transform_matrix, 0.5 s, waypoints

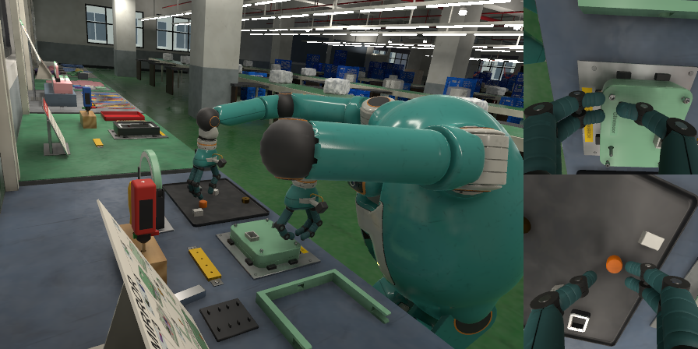R 571 -257 54, 1 -1 -100, 63 78 0, 36, tips 0 -27 146, 12 27 147, -12 26 147. L 306 18 57, 1 0 -100, 87 49 1, 12, tips 0 15 129, 12 -14 131, -12 -14 130. Base. Camera 447 816 483, -5 -95 -31, -100 2 9
right matrix: -0.779 0.627 0.008 0.571 0.627 0.779 -0.007 -0.257 -0.011 0.000 -1.000 0.054; gripper: 0.036; thumb: 0.000 -0.027 0.146; index: 0.012 0.027 0.147; middle: -0.012 0.026 0.147
left matrix: -0.487 0.873 0.010 0.306 0.873 0.487 -0.005 0.018 -0.009 0.006 -1.000 0.057; gripper: 0.012; thumb: 0.000 0.015 0.129; index: 0.012 -0.014 0.131; middle: -0.012 -0.014 0.130
base: 0.000 0.000 0.000

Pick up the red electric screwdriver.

left matrix: -0.487 0.873 0.013 0.306 0.873 0.487 -0.003 0.018 -0.009 0.010 -1.000 0.063; gripper: 0.022; thumb: 0.000 0.024 0.137; index: 0.012 -0.022 0.137; middle: -0.012 -0.023 0.137
